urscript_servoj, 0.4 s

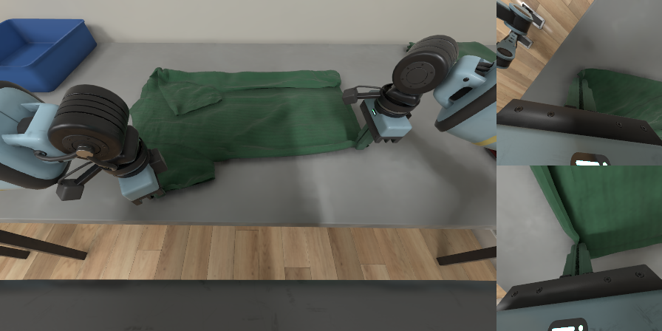R joints 108 52 -72 102 79 -96 -42, 539 -288 15, 5 0 -100, 100 0 5, 3. L joints 112 50 -80 132 -98 96 19, 404 197 14, 6 2 -100, 87 48 6, 3. Torso joints 303. Base. Head 0 56. Camera 217 0 391, 56 0 -83, 0 -100 0
servoj([1.8864, 0.9029, -1.2485, 1.7845, 1.3863, -1.6754, -0.7282]) # right
rq_move(248) # right
servoj([1.9538, 0.8782, -1.3942, 2.2977, -1.7168, 1.6799, 0.3335]) # left
rq_move(247) # left
set_torso([0.303])
set_base([0.000, 0.000, 0.0000])
set_head([0.0014, 0.9777])

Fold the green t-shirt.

servoj([1.8942, 0.9048, -1.2443, 1.7849, 1.3945, -1.6854, -0.7293]) # right
rq_move(255) # right
servoj([1.9978, 0.8720, -1.3975, 2.2965, -1.6780, 1.6941, 0.3245]) # left
rq_move(241) # left
set_base([0.000, 0.000, -0.0001])
set_head([0.0014, 0.9764])
